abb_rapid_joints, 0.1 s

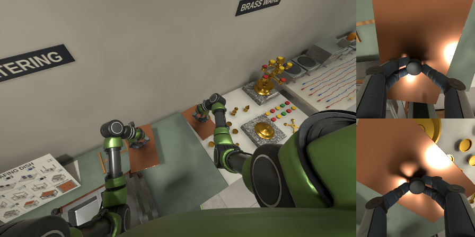R joints 18 17 72 40 -84 95, 579 -307 161, 0 1 -100, -43 -90 -1, 21, tips 0 -19 144, 12 19 146, -12 19 146. L joints -6 -1 113 41 -101 110, 446 112 269, 0 0 -100, 5 -100 0, 20, tips 0 18 144, 12 -20 146, -12 -20 146. Torso joints 835. Base. Camera 101 -18 1026, 51 -13 -85, -25 -97 0
T_ROB_R: MoveAbsJ [17.9,17.2,71.8,40.2,-84.0,95.1], vmax, fine, tool0;
T_ROB_R: g_MoveTo 20.6;
T_ROB_R: Set_thumb [0.0,-18.6,144.0];
T_ROB_R: Set_index [11.5,19.4,146.3];
T_ROB_R: Set_middle [-11.5,19.0,146.1];
T_ROB_L: MoveAbsJ [-5.8,-1.3,113.1,40.7,-101.1,110.3], vmax, fine, tool0;
T_ROB_L: g_MoveTo 20.5;
T_ROB_L: Set_thumb [0.0,17.9,143.8];
T_ROB_L: Set_index [11.5,-19.6,146.1];
T_ROB_L: Set_middle [-11.5,-19.9,146.3];
Set_torso [834.6];
Set_base [0.0,0.0,0.0];

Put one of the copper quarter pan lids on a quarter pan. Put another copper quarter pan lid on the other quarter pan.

T_ROB_R: MoveAbsJ [20.1,18.4,70.8,40.2,-86.2,92.9], vmax, fine, tool0;
T_ROB_R: g_MoveTo 5.7;
T_ROB_R: Set_thumb [0.0,9.9,129.4];
T_ROB_R: Set_index [11.5,-6.5,135.4];
T_ROB_R: Set_middle [-11.5,-6.0,135.2];
T_ROB_L: MoveAbsJ [-3.4,-2.1,115.4,41.9,-105.1,108.0], vmax, fine, tool0;
T_ROB_L: g_MoveTo 5.9;
T_ROB_L: Set_thumb [0.0,-9.7,129.1];
T_ROB_L: Set_index [11.5,5.5,135.8];
T_ROB_L: Set_middle [-11.5,5.5,135.9];
Set_base [0.1,-0.1,0.0];
